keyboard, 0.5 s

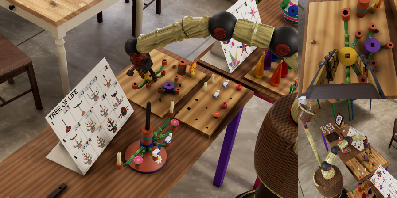R 53 1307 1539, 28 89 37, 79 0 -61, 52. Base. Camera 1387, 3 69 72, 100 -4 0

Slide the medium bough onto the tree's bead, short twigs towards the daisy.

> a2 r84 s71 x9
